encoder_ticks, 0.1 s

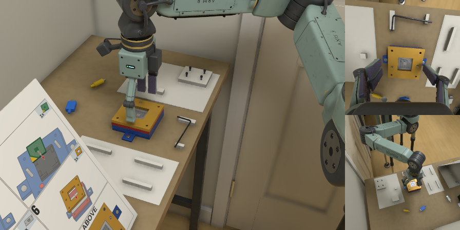R joints 85 103 -79 110 -74 96 36, 624 -214 52, 0 0 -100, 16 99 0, 98. Torso joints 546. Base. Camera 494 461 594, 6 -76 -64, -99 -10 3
3018,3223,1153,3299,1209,3138,2461,98,546,0,0,2048

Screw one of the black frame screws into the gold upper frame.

3064,3206,1182,3285,1203,3174,2180,98,546,0,0,2048
